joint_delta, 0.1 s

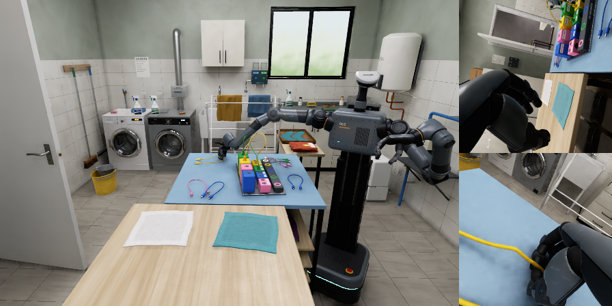R joints 57 90 -122 55 100 -46 125, 286 -869 -2, 18 -11 -98, -73 -68 -6, 0, tips 17 37 107, 24 50 109, 6 44 75, -13 40 67. L joints 27 44 15 107 -92 84 110, 534 205 320, 63 -20 -75, -1 97 -26, 36, tips 17 -20 123, 26 -73 125, 6 -73 124, -15 -73 121. Torso joints 704. Base. Camera 1804 270 736, -77 -54 -34, -57 82 0

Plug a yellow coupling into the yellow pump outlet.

R493492502491509502494500t501504498i500495497m500500498r500500498 L502500498500499500502499t500500500i500500500m500500500r499500500 B500500500
